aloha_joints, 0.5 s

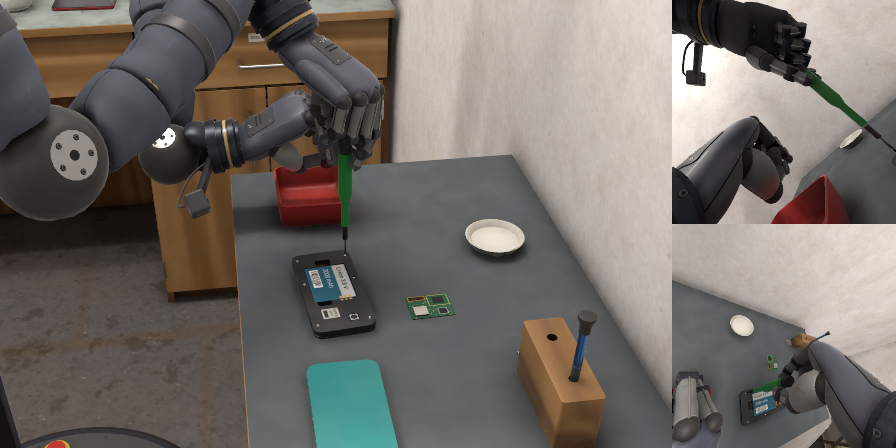R joints 27 9 -59 104 -12 -108 72, 459 -39 1022, -2 -12 -99, 93 -38 2, 3, tips 15 34 124, 16 59 125, 6 45 63, -10 43 56, -22 42 50. L joints 19 18 -87 81 -76 -91 106, 460 76 962, 84 25 -49, -51 3 -86, 0, tips 21 -44 80, 18 -48 125, 6 -43 74, -10 -40 67, -22 -39 60. Torso joints 920. Base. Camera 509 -868 1489, -6 83 -56, 100 7 -1
[0.326, 0.322, -1.515, 1.410, -1.322, -1.587, 1.857, 0.00, 0.021, -0.044, 0.080, 0.018, -0.048, 0.125, 0.006, -0.043, 0.074, -0.010, -0.040, 0.067, -0.022, -0.039, 0.060, 0.474, 0.156, -1.038, 1.813, -0.206, -1.892, 1.257, 0.03, 0.015, 0.034, 0.124, 0.016, 0.059, 0.125, 0.006, 0.045, 0.063, -0.010, 0.043, 0.056, -0.022, 0.042, 0.050, 0.920, 0.000, 0.000, 0.000]

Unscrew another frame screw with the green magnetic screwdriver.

[0.326, 0.322, -1.515, 1.410, -1.322, -1.587, 1.858, 0.00, 0.021, -0.044, 0.080, 0.017, -0.048, 0.124, 0.006, -0.043, 0.075, -0.010, -0.040, 0.067, -0.022, -0.039, 0.060, 0.470, 0.156, -1.040, 1.805, -0.208, -1.882, 1.260, 0.00, 0.017, 0.052, 0.118, 0.019, 0.040, 0.117, 0.006, 0.045, 0.063, -0.011, 0.042, 0.056, -0.022, 0.042, 0.050, 0.920, 0.000, 0.000, 0.000]
